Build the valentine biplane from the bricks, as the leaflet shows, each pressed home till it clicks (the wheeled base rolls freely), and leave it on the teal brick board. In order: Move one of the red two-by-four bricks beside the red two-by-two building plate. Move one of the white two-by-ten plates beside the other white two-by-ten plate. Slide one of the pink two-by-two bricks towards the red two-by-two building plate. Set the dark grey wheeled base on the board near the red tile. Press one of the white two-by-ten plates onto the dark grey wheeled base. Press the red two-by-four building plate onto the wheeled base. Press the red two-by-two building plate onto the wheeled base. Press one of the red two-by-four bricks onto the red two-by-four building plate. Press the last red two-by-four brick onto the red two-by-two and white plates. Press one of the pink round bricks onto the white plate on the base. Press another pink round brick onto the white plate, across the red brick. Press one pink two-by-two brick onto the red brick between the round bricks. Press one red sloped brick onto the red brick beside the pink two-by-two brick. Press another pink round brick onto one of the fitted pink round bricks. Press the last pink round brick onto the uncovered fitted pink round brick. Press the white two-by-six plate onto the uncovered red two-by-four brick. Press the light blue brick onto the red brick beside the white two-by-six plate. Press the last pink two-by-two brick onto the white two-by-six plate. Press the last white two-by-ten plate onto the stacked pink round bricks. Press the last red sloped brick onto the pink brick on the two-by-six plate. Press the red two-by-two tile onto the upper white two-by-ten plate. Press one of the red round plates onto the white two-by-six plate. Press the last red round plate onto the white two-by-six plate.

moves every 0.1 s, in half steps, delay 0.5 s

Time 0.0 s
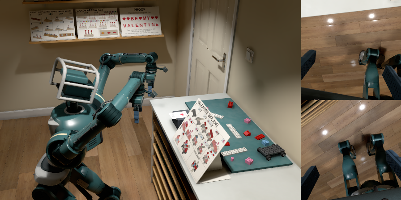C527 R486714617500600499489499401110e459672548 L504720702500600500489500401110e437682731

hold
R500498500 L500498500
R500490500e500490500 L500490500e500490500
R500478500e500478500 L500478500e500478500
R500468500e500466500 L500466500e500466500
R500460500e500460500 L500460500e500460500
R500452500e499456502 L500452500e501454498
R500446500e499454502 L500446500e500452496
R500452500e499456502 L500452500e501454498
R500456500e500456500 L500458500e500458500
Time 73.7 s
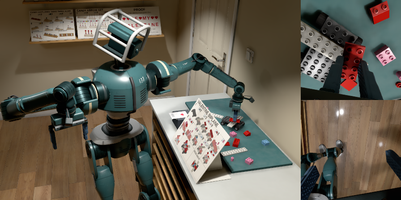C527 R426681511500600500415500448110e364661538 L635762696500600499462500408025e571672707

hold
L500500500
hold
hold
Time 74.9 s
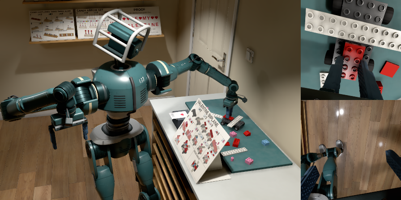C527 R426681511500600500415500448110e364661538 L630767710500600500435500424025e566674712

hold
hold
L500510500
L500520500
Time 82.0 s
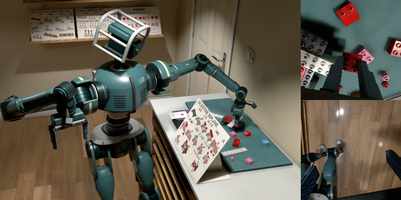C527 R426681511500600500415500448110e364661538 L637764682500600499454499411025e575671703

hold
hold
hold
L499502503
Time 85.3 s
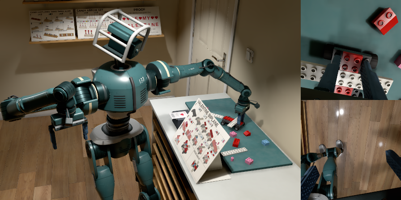C527 R426681511500600500415500448110e364661538 L646770697500600500435500424034e582675693

Re499496503 L476492432500542500500e491486513
L474504428500556500500
L473512426500562500500
L473512426498564501500
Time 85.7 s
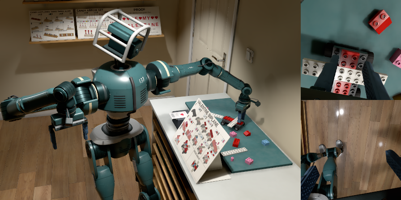C527 R426681511500600500415500448110e364661538 L646765695500600501434500425044e581674696

L471514427498566501500
L471516427499566498500
L473516426499566498500
L474514433500564500500
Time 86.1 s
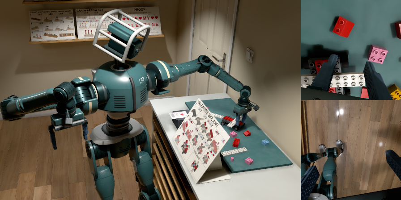C527 R426681511500600500415500448110e364660538 L641763681500600501414500450045e578672699

L478514442500558500500
L481514451500552500500
L485516465500536500500
L491516478500518500500
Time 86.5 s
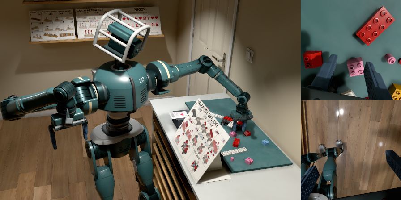C527 R426681511500600500415500448110e364660538 L635767665500600500400500496045e579672698

hold
hold
L500500500
hold
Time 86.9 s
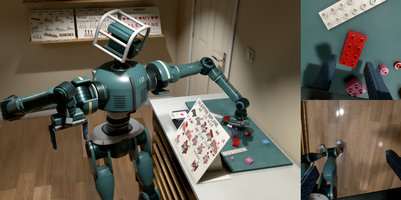C527 R426681511500600500415500448110e364660538 L631770654500600500407500537045e582673694

hold
L500506500
L502512499
L502512499
L500510500
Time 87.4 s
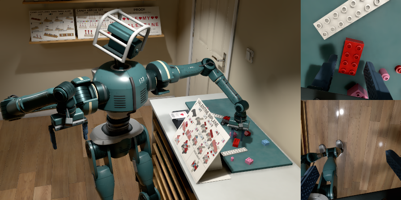C527 R426681511500600500415500448110e364660538 L630771652500600500409500541045e583674692

L500508500
L500506500
hold
hold
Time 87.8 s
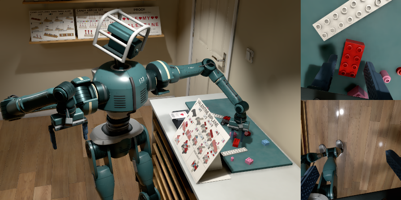C527 R426681511500600500415500448110e364660538 L630773651500600500409500540045e584674691

L500500500500500500470
hold
hold
hold
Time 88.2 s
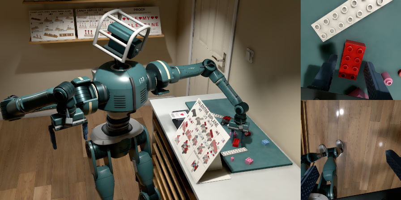C527 R426681511500600500415500448110e364660538 L630774651500600500409500540045e584675691

hold
hold
hold
hold
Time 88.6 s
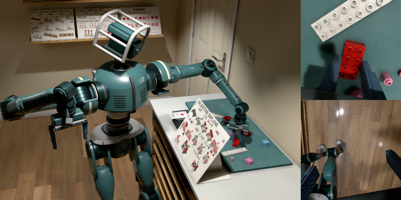C527 R426681511500600500415500448110e364660538 L630774651500600500409500540027e584675691

L499478503
L499454512500498500500
L500446538500486500500
L502452568498470501500e464484553
L501462589498450501500e459486553
L500472596501438502500e460486546
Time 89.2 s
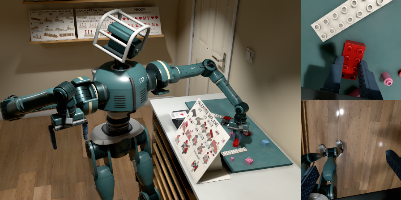C527 R426681511500600500415500448110e364660538 L630774652500600500409500541025e584675691

L500478600501430502500e462488541
L501478599500430500500
L501480599500430500500
L501480598501430502500
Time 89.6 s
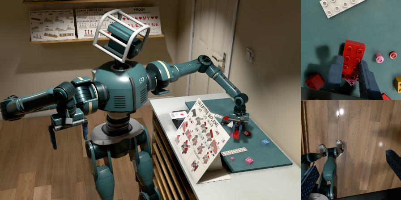C527 R426681511500600500415500448110e364660538 L630763661500600500403500526025e579671699

L501482599501430502500
L502488597500434500500
L500504587500448500500
L501520571502464499500
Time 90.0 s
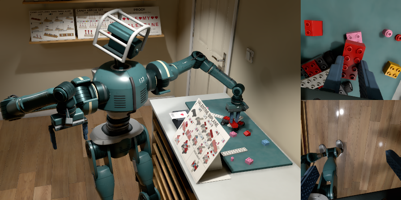C527 R426681511500600500415500448110e364660538 L630758682500600500403500476025e570669708

L502534541502482499500
L502536514
L500524500
hold
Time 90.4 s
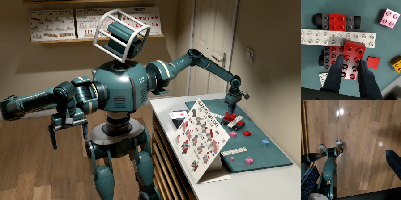C527 R426681511500600500415500448110e364660538 L631755703500600500426500432025e565667712

hold
hold
L501502497
L501506497500498500500
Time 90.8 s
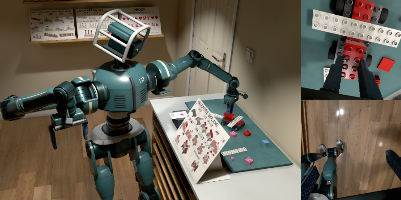C527 R426681511500600500415500448110e364660538 L631762710500600500435500424025e566669712

L501508497
hold
L500504500
L500504500
L500504500
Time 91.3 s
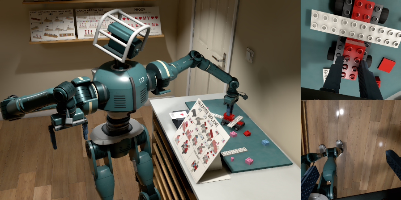C527 R426681511500600500415500448110e364660538 L631762710500600500435500424025e566669711

hold
hold
L500510500
L500520500
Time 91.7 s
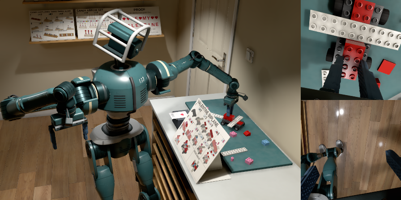C527 R426681511500600500415500448110e364660538 L631763710500600500435500424025e566669711

L500532500
L500542500
L498538501
L498536501
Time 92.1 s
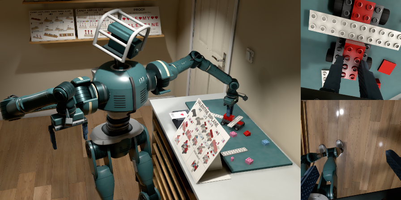C527 R426681511500600500415500448110e364660538 L631764710500600500435500424025e567669711

L498520501
L496506502
L498502501
hold
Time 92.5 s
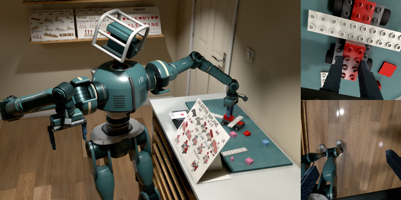C527 R425682510500600500415500448110e364660538 L631765710501600500435501424025e568670710

hold
hold
hold
L498502501500500500510
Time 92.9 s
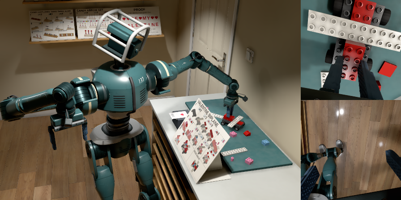C527 R425682511500600500415500448110e364660538 L631765710501600500435501424025e567670710

L498502501500500500509
hold
L498490505
L493472508500502500511
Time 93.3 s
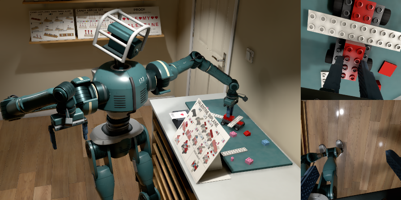C527 R426681511500600500415500448110e364660538 L631765710500600500435501424025e567670710

L475470526500510500500e464488526
L452482548500524500500e449490536
L437498564498542501500e440494538
L434506570498556501500e441502535
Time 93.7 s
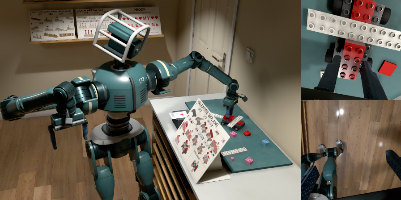C527 R426681511500600500415500448110e364660538 L631765710500600500435501424034e567670711

L432510571500562500500
L431512569500564500500
L431512569500566500500
L432512571500566500500
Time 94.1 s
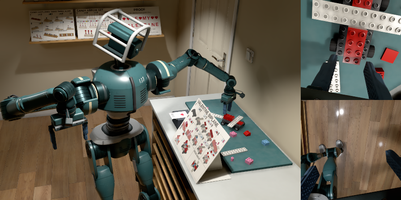C527 R426681511500600500415500448110e364660538 L625760715501600500429501429045e560668716

L434512570502566499500
L432514571502564499500
L437516566500558500500
L446518557500550500500
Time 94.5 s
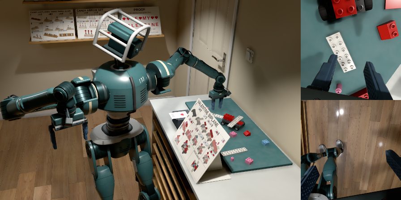C527 R426681511500600500415500448110e364660538 L611762730500600500406500466045e547668723

L461524539500534500500
L479528521500516500500
L493522508
L499510503
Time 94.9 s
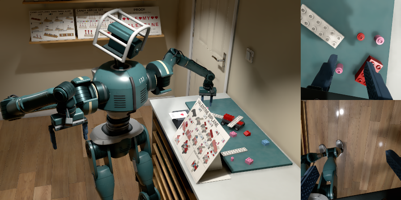C527 R426681511500600500415500448110e364660538 L597764745500600500401500513045e535671727

hold
L502500499
hold
hold
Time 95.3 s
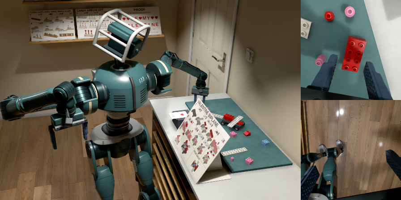C527 R426681511500600500415500448110e364660538 L588769754500600500407500537045e529676728

L496504495
L493508490
L495512494500498500500
L499514498
L502514499
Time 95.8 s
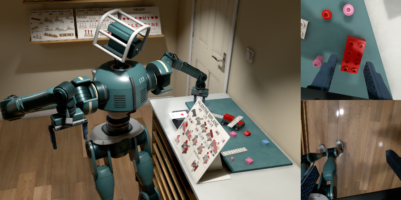C527 R426681511500600500415500448110e364660538 L588770754500600500407500537045e529677727

L500510500
L500504500
hold
L500500500500500500470
